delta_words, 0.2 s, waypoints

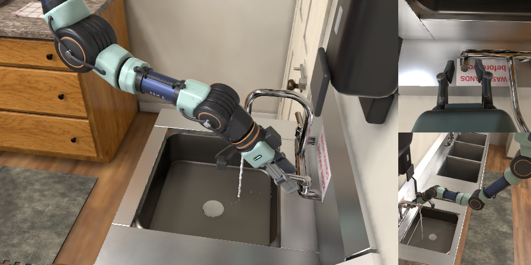R 196 567 549, 69 71 -12, 12 4 99, 45. Base. Camera 1572, 0 63 78, 100 0 0

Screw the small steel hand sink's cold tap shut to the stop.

R right 0 ccw 1 close 36 B500500500
